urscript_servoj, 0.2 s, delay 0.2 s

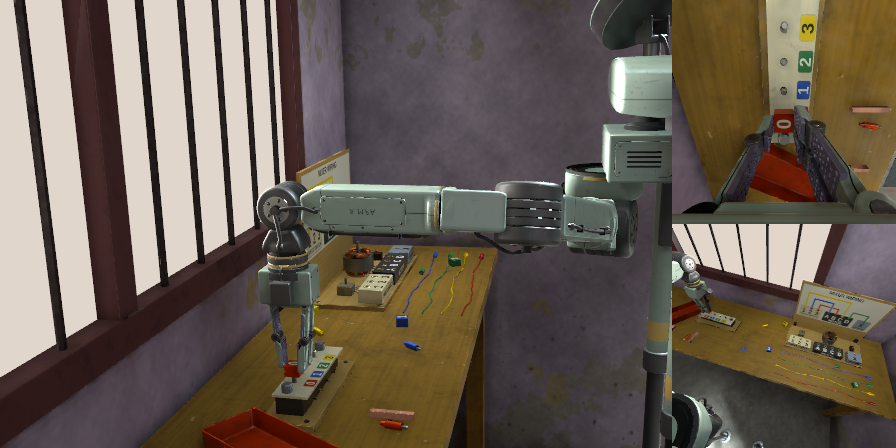R joints -76 104 93 77 75 91 88, 706 355 90, 0 0 -100, -100 -1 0, 24. Torso joints 617. Base. Camera 307 1441 556, 28 -94 -21, -96 -27 -4
servoj([-1.3211, 1.8214, 1.6172, 1.3497, 1.3159, 1.5845, 1.5355])
rq_move(204)
set_torso([0.617])
set_base([0.000, 0.000, 0.0000])

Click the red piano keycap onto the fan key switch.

servoj([-1.3219, 1.8019, 1.6320, 1.3587, 1.3317, 1.5638, 1.5315])
rq_move(255)
set_base([0.000, 0.000, 0.0001])
